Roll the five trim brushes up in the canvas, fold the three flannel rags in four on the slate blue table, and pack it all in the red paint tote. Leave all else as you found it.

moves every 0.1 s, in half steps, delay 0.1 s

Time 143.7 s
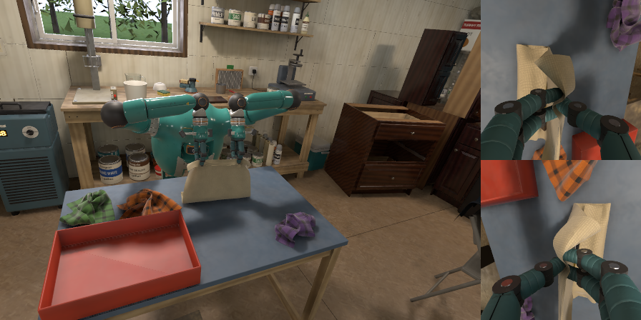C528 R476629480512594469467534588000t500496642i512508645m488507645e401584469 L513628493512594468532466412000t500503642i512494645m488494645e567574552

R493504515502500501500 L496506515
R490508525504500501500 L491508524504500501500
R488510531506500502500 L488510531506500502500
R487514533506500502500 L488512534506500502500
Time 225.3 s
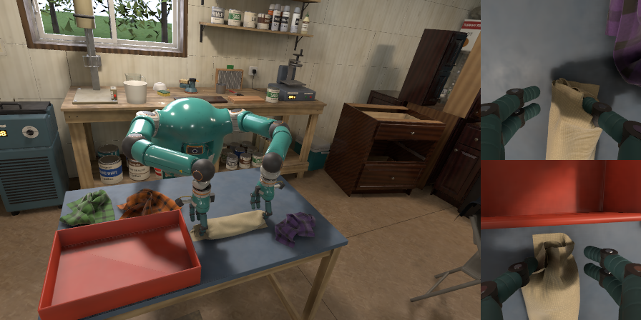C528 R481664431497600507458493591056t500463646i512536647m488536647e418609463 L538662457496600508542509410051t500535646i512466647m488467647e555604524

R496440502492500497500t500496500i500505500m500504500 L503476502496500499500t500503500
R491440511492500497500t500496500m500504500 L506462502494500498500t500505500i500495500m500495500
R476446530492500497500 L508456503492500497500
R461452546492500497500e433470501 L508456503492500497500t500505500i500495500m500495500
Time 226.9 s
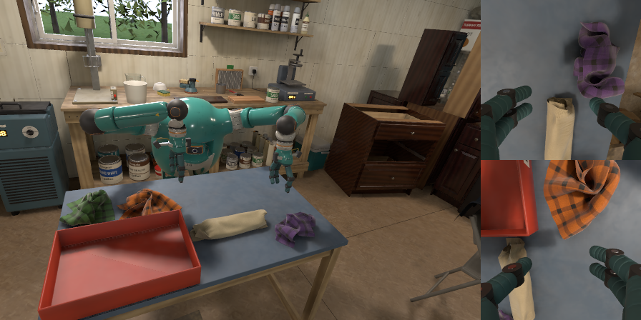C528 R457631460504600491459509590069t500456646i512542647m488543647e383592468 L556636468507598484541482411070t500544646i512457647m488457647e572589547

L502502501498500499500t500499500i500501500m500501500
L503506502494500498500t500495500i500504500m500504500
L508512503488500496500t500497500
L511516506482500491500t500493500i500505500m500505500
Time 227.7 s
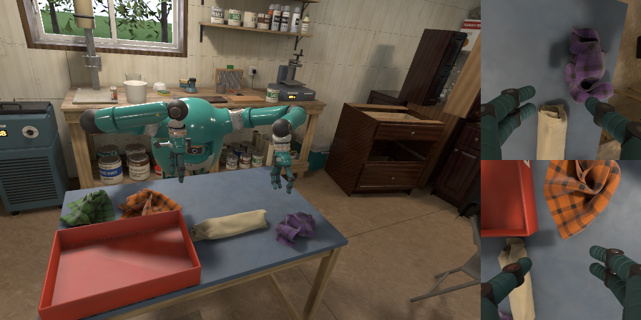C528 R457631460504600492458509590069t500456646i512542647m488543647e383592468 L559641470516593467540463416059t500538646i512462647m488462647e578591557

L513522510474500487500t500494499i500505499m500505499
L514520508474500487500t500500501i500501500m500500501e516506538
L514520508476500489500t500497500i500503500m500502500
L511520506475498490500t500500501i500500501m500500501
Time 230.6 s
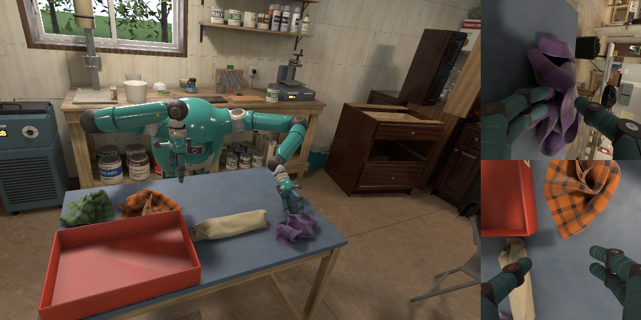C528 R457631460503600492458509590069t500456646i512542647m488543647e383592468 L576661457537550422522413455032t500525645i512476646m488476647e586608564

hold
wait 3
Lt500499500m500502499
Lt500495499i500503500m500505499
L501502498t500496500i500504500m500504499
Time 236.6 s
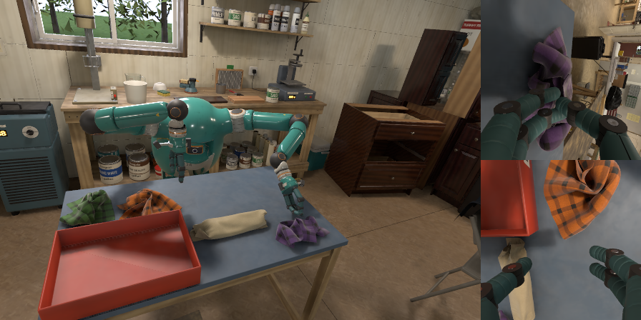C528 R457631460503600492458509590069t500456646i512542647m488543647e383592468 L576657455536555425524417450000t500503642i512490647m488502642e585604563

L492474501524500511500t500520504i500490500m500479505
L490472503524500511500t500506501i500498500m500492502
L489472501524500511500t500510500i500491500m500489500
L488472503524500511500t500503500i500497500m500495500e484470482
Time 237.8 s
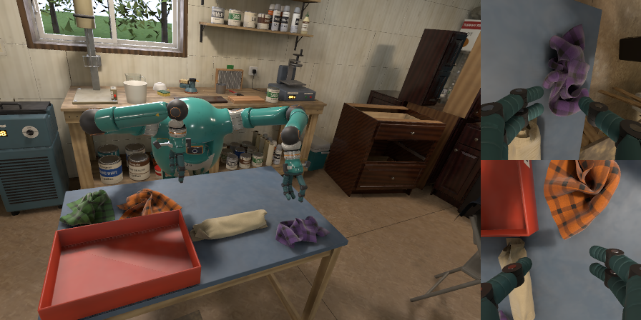C528 R457631460503600491458509590069t500456646i512542647m488543647e383592468 L569642458519590461539457419043t500531646i512471647m488471647e576591552

hold
L498502496501506498500
L498504493502516497500t500499500i500501500m500501500
L496506489505524497500
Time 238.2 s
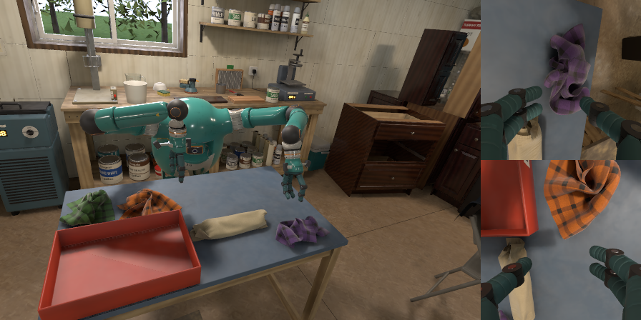C528 R457631460503600491458509590069t500456646i512542647m488543647e383592468 L569641458518591462536458417045t500532646i512470647m488470647e576591551

L494508485507530495500t500498499m500502499
L492510484508534493500t500499500i500501500m500501500
L492510484509536492500t500499500m500501500
L491510485508534493500i500501500
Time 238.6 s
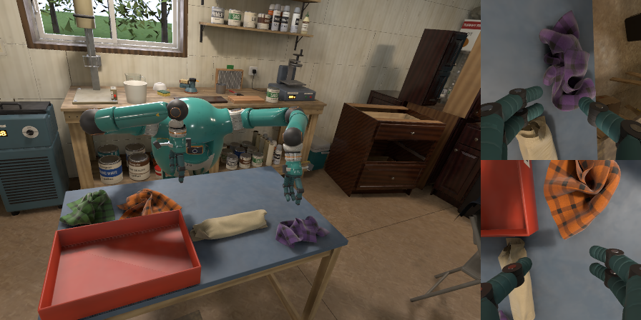C528 R457631460503600491458509590069t500456646i512542647m488543647e383592468 L568643454513592463514462409042t500530645i512470647m488471647e574593547

L491508485508534493500
L494508485508534493500t500499500i500502500m500501500
L492510484508534493500
L492510484508534493500t500496499i500504499m500504499
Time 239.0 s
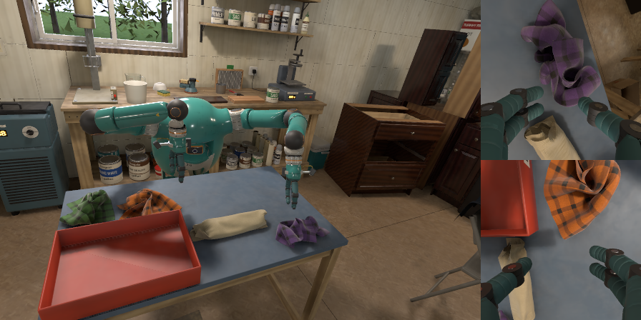C528 R457631460503600491458509590069t500456646i512542647m488543647e383592468 L566644451509593466491466406041t500530646i512471647m488472647e572595544

L492508484508534493500t500499500i500501500m500501500
L492508484508534493500t500496499i500503499m500503499
L492510484508534493500t500500501i500501500m500500501
L492510484508534493500t500497500i500503500m500503500
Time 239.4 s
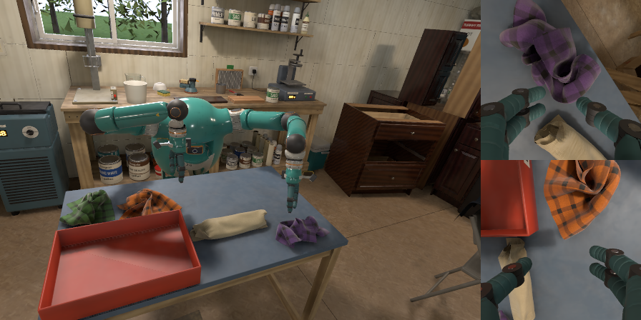C528 R457631460503600491458509590069t500456646i512542647m488543647e383592468 L564646448506595469466473410036t500527645i512474647m488474646e569597539

L491510485508534493500t500500501i500500501m500500501
L491508485508534493500
L492508484506534492500t500499500i500501500m500501500
L492510484506534492500t500499500i500501500
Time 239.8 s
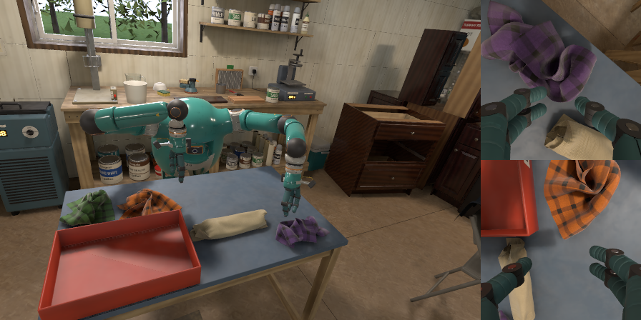C528 R457631460503600491458509590069t500456646i512542647m488543647e383592468 L563648445503597474443481420034t500526646i512475647m488475647e564599533

L492510484508534493500
L492510484508534493500i500501500
L491510485508536493500t500498500i500502500m500501500
L491508485508536493500t500499500i500501500
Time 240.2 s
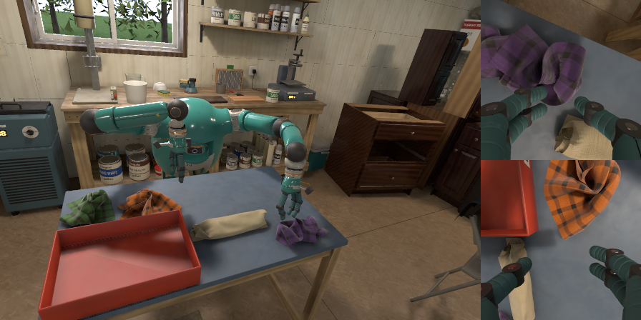C528 R457631460503600491458509590069t500456646i512542647m488543647e383592468 L561650441503598479421489439032t500525646i512476647m488476647e556602526

L491508485508534493500t500499500i500501500
L492510484508534493500m500501500
L492510484508532493500t500499500i500501500m500501500
L494508488507526495500m500501500
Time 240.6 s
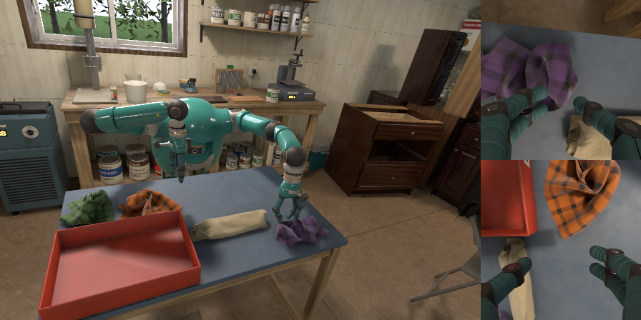C528 R457631460503600491458509590069t500456646i512542647m488543647e383592468 L559652438503599484409496459030t500524646i512477647m488477647e549604520

L496504492504520495500
L498502496
L498502499501504498500
hold
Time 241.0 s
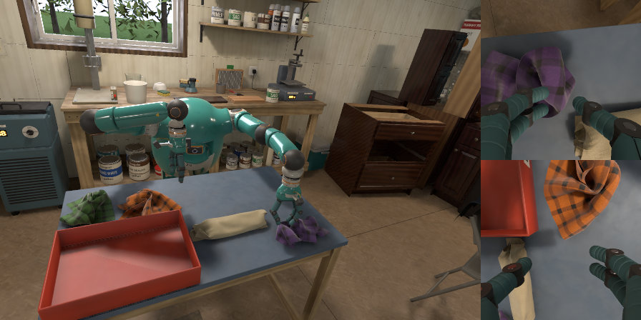C528 R457631460503600491458509590069t500456646i512542647m488543647e383592468 L558653436504599486404500472028t500523646i512478647m488478647e538606515

hold
L503500500498500499500t500501500i500499500m500499500
L503502500496500499500t500504500i500496500m500497500
L504504501
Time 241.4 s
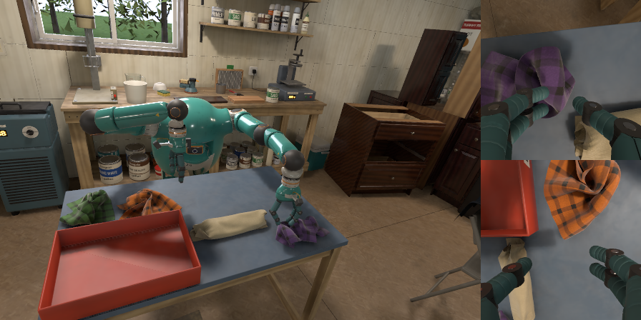C528 R457631460504600492458509590069t500456646i512542647m488543647e383592468 L558653435504599486404500473029t500524646i512477647m488477647e541606516

L503504502496500499500m500497500
L502506501494500498500t500504500i500496500m500496500
L503506502494500498500
L504506501496500499500t500505500i500495500m500495500
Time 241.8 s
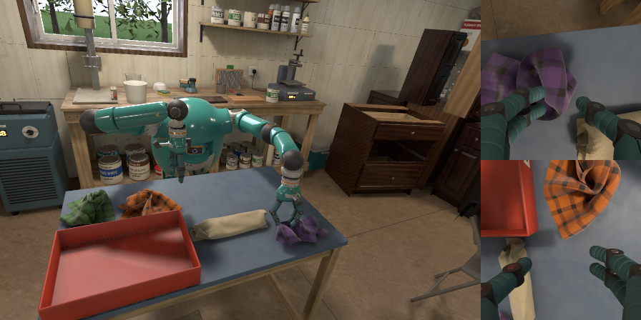C528 R457631460504600492458509590069t500456646i512542647m488543647e383592468 L559654436505598483404500473037t500527646i512473647m488474647e547605519

L504506501494500501500t500503500i500497500
L502508501494500501500t500505500i500495500m500495500
L502510501494500498500t500503500i500497500
L502512501t500504500i500496500m500496500
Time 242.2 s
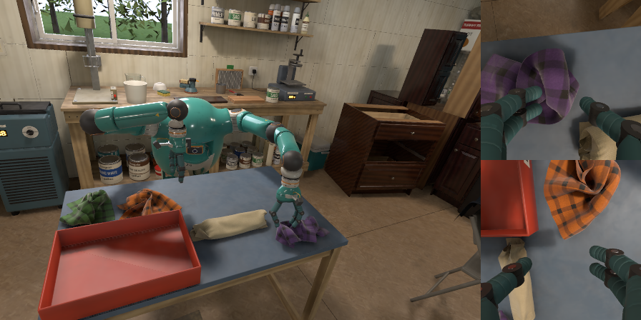C528 R457631460504600492458509590069t500456646i512542647m488543647e383592468 L560656436505598479404500473046t500532646i512469647m488469647e552605522

L503516500496500499500
L504522498
L504528498
L501530496m500499500
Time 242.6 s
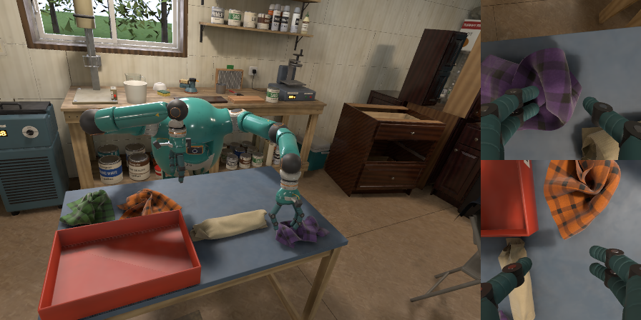C528 R457631460503600492458509590069t500456646i512542647m488543647e383592468 L560660436507597476404500473054t500536646i512465647m488465647e555607524

L501530496
L500524497
L501516498
L501510498
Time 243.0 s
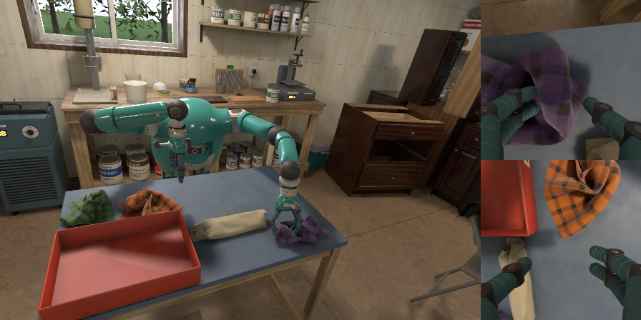C528 R457631460503600492458509590069t500456646i512542647m488543647e383592468 L560665435506597476404500473054t500536646i512465647m488465647e555610523

hold
L500502500
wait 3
Lt500495500i500505500m500505500
hold
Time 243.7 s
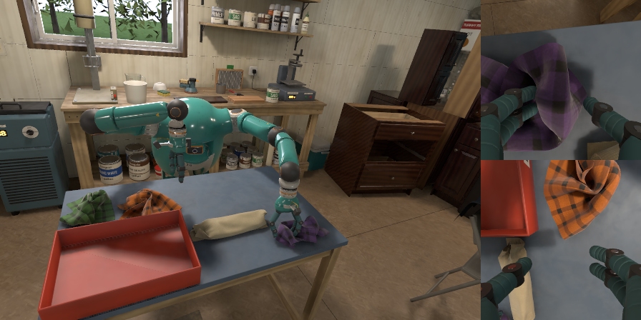C528 R457631460503600492458509590069t500456646i512542647m488543647e383592468 L561666435507597476404500473054t500536646i512465647m488464647e555610523

Lt500494500i500506500m500505500
Lt500494500i500506500m500505500
Lt500494500i500506500m500505500
Lt500494500i500506500m500506500
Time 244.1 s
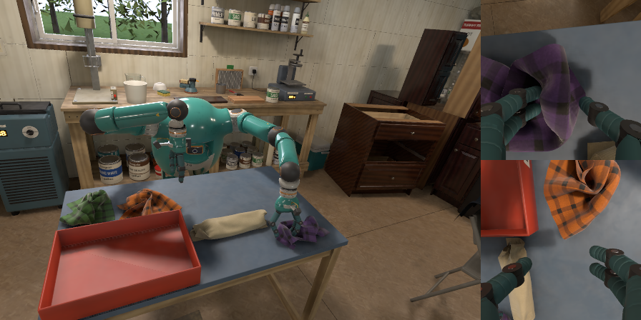C528 R457631460503600492458509590069t500456646i512542647m488543647e383592468 L561666435507597476404500473043t500530646i512471647m488469647e555610523

Lt500494500i500506500m500506500
Lt500494500i500506500m500506500
Lt500494500i500506500m500506500
Lt500494500i500506500m500506500
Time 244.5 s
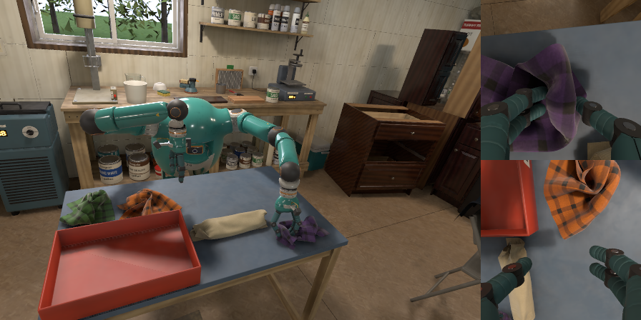C528 R457631460503600492458509590069t500456646i512542647m488543647e383592468 L561666435507597476404500473029t500522646i512478647m488475647e555610523

Lt500494500i500506500m500506500
Lt500494500i500506500m500506500
Lt500494500i500506500m500506500
Lt500494499i500506499m500507499
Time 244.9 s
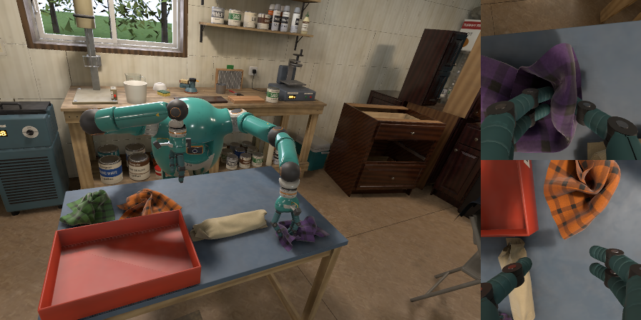C528 R457631460503600491458509590069t500456646i512542647m488543647e383592468 L561666435507597476404500473016t500515646i512485647m488480647e555610523

Lt500494499i500507499m500507499
Lt500494499i500507499m500507499
Lt500495500i500506500m500506500
Lt500494500i500506500m500505500
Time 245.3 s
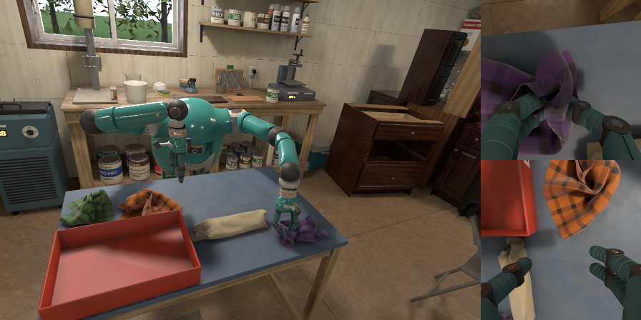C528 R457631460503600492458509590069t500456646i512542647m488543647e383592468 L561667435507597476404500473004t500510646i512491647m488487647e555610523

Lt500493499i500506499m500506499
Lt500498499i500508499m500507499
Lm500506500
Li500503498m500506499
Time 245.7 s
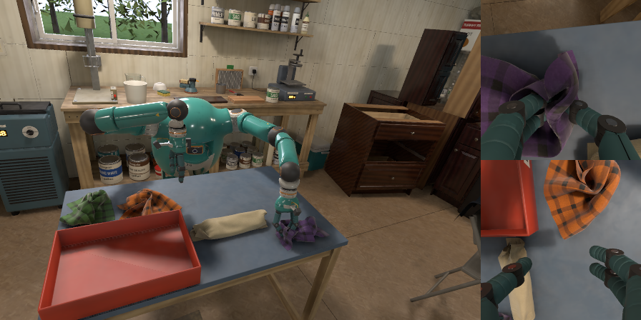C528 R457631460503600492458509590069t500456646i512542647m488543647e383592468 L561667435507597476404500473000t500508647i512493648m488491647e555610523

Lm500507499
Lt500494498i500506498m500503499
Lt500487494i500512496m500508496
Lt500480490i500517493m500513493
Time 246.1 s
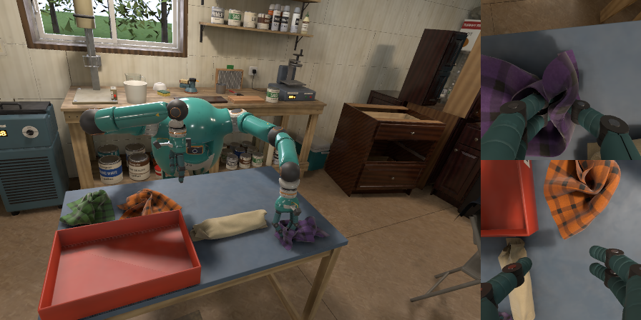C528 R457631460503600492458509590069t500456646i512542647m488543647e383592468 L561667435506597476404500473000t500510647i512495648m488494648e555610523

Lt500477488i500518491m500516492
hold
Lt500478488
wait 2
R502500501502500497500 L499490502498500499500
R500500503505500491500 L498480506496500499500
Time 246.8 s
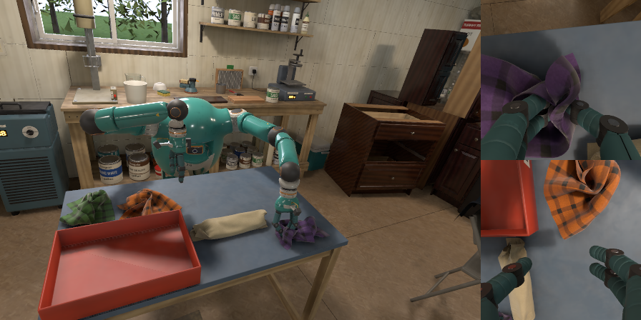C528 R457631460503600492458509590069t500456646i512542647m488543647e383592468 L561667435506597476404500473000t500509646i512496648m488495647e555610523

R500502503507500488500 L497468508493500499500e522468520
R501504506508498486500e477502507 L494458511491500498500e525464523
R502504507508498483500 L494452511491500498500
R502502507508498483500 L496452512491500498500
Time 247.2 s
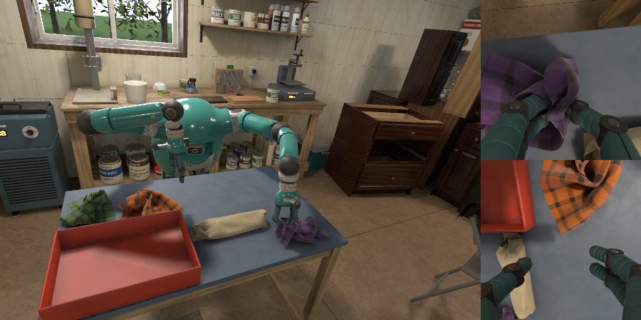C528 R458632461511599496459508591069t500456646i512542647m488543647e379593469 L560660437508596472404500473000t500509646i512496648m488495647e559605527

R501504506510498485500 L495452516491500498500
R502504504511500483500 L495446519490498497500
R503504505509500482500 L496446525487492500500
R502504507508498483500 L498446529485484506500
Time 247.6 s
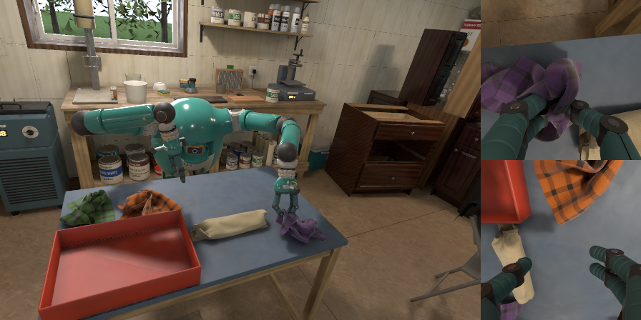C528 R458632462524597503459507591069t500456646i512542647m488543647e374595470 L559650440510593465404500472000t500509646i512496648m488495647e564598533

R501504506510498485500 L498444534483478509500
R501504506510500485500 L499438540483476509500
R502504504508500483500 L499434543483476509500
R502504507508498483500 L498432544483476509500
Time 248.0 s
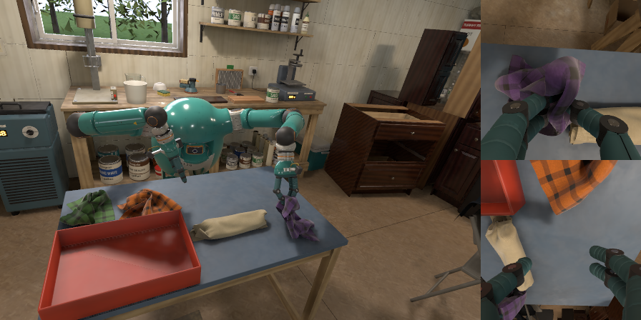C528 R459633464536593511459506591069t500456646i512542647m488543647e367599472 L558636449511588454410489457000t500509646i512496648m488495647e573591547

R502504507510498485500 L497432543483476509500
R502504507511498483500 L495434545484476510500e516470551
R502504504509498482500 L490436545484476510500
R502504504508500483500 L483438548484476510500
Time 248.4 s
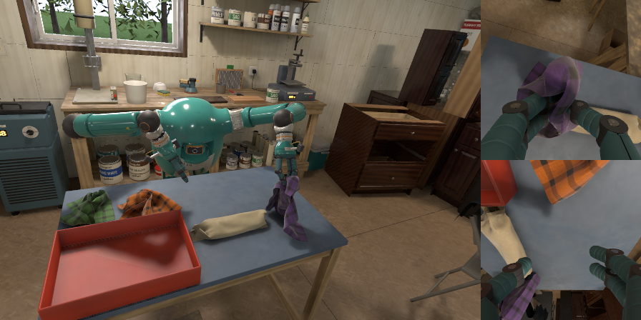C528 R460634465547586518458504591069t500456646i512542647m488543647e362601475 L557621458514582445420476444000t500509646i512496648m488496647e577585559

R502504507510500485500 L474442546486476512500
R502504507510498485500 L464446545488474516500
R502504504508498483500 L456454546488476518500
R502504504509500482500 L450458544489478520500
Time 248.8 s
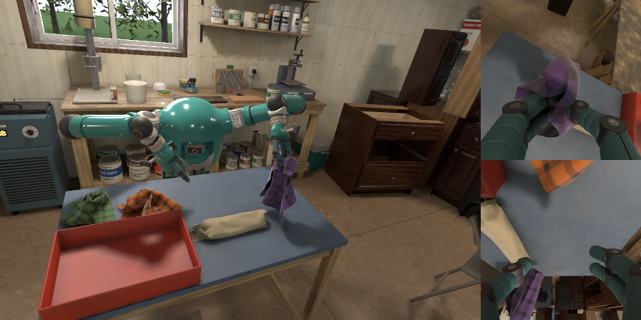C528 R460634467556580523458503591069t500456646i512542647m488543647e359603476 L551610467517578440433464435000t500509646i512496648m488496647e578582564

R502504507511500483500 L447460545491478518500
R502506507510498485500 L445460543492478517500e489472511
R503506505508498483500 L445462543492478517500e488474509
R503506505508498483500 L447462545491478518500e491486498
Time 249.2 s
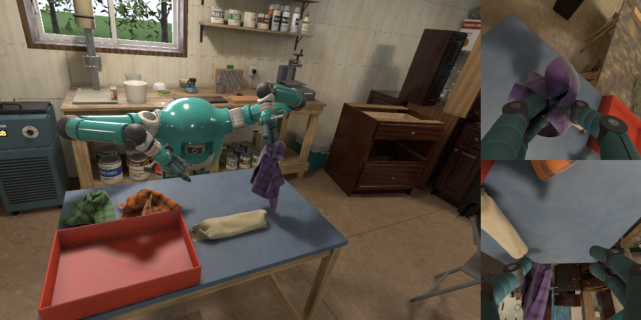C528 R461635468565570529458502591069t500456646i512542647m488543647e355605478 L540602477517575436450451429000t500509646i512496648m488496647e577577568

R501504506508498483500 L446462546491478518500e490490490
R501504506510500485500 L445462543491478518500e487488484
R502504507510500485500 L445460543491480518500e481482485
R503504505508498483500 L448462543492480517500
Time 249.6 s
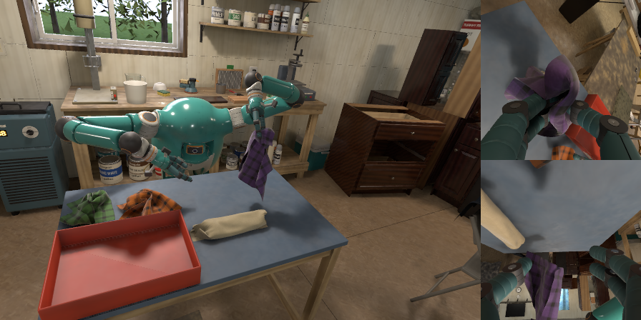C528 R462636470573559534457501590069t500456646i512542647m488543647e351607481 L527592488518572433471439426000t500509646i512496648m488496647e573573566

R502504504507498485500 L456470536494484513500
R500504503506500489500 L467478525495488509500
R502502501 L483488512498494506500
hold
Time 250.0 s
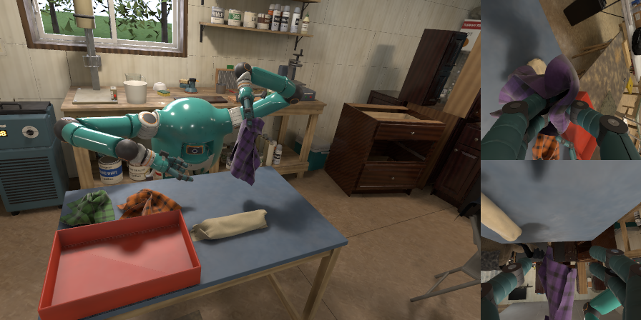C528 R462637471578550537457500590069t500456646i512542647m488543647e350608482 L519587494519571432484434427000t500509646i512496648m488496647e570570565

L503500500500500500500
hold
L500502500
hold
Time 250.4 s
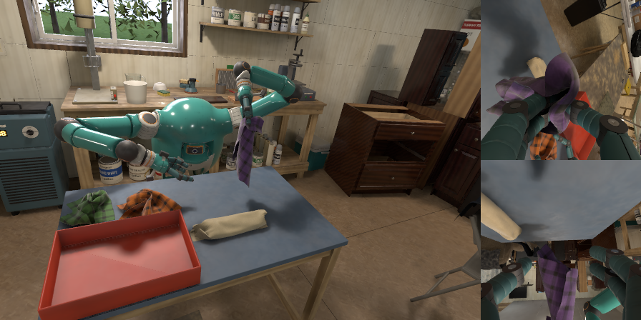C528 R463636470578550537457500590069t500456646i512542647m488543647e350609482 L518586495519571432485434427000t500509646i512496648m488496647e570569565

hold
hold
hold
hold
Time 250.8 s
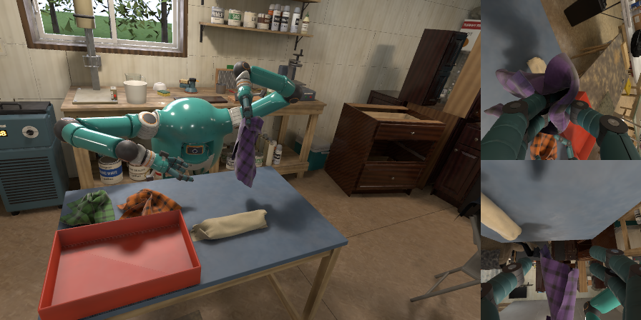C528 R462636470578550537457500590069t500456646i512542647m488543647e350609482 L518586495519571432485434427000t500509646i512496648m488496647e570569565

hold
hold
hold
hold
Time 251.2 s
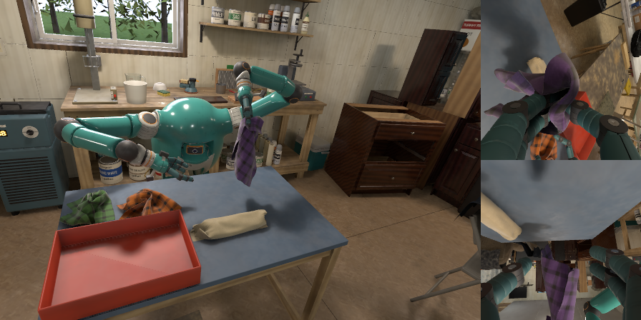C528 R463636470578550537457500590069t500456646i512542647m488543647e350609482 L518586495519571432485434427000t500509646i512496648m488496647e570569565

hold
hold
hold
hold
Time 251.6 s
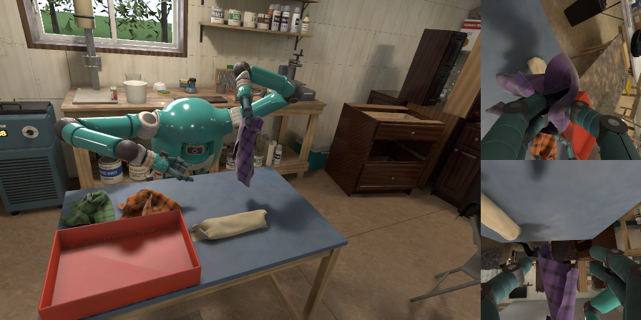C528 R463636470578550537457500590069t500456646i512542647m488543647e350609482 L518586495519571432485434427000t500509646i512496648m488496647e570569565

hold
hold
hold
hold
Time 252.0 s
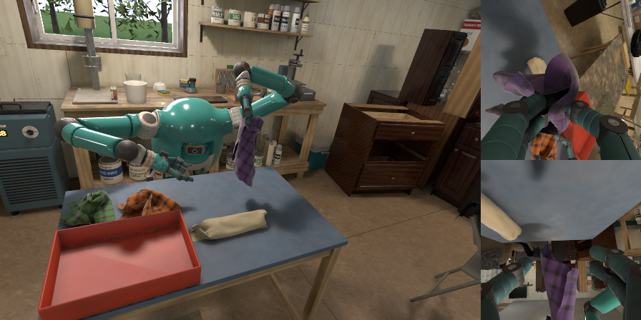C528 R462636470578550537457500590069t500456646i512542647m488543647e350609482 L518586495519571432485434427000t500509646i512496648m488496647e570569565

hold
hold
hold
hold
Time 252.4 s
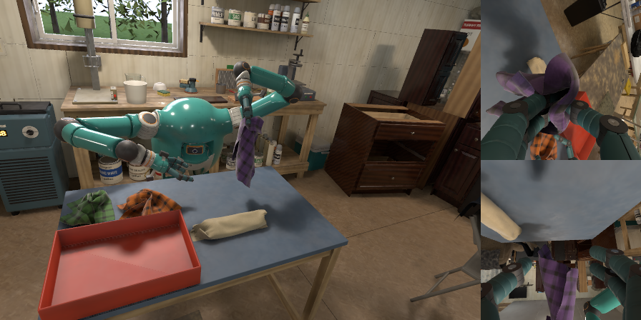C528 R462636470578550537457500590069t500456646i512542647m488543647e350609482 L518586495519571432485434427000t500509646i512496648m488496647e570569565

hold
hold
hold
hold
